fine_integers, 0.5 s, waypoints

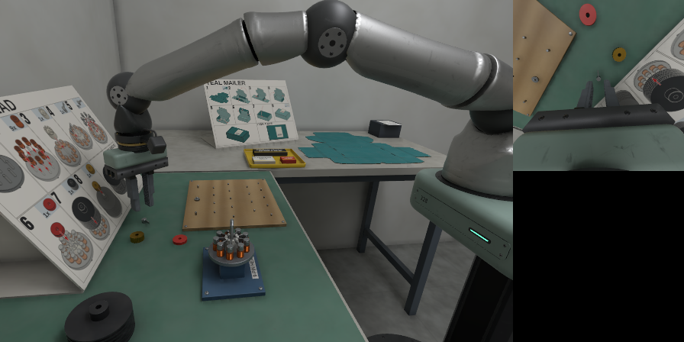R 742 -92 849, 0 1 -100, 72 69 0, 20. Base. Camera 588 476 1133, -14 -93 -35, -99 14 4
74225,-9180,84883,-12300,-28835,-51,2009,0,0,0

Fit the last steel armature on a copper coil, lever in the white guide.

74372,-9043,81772,-12314,-28861,-62,2009,1,-4,0
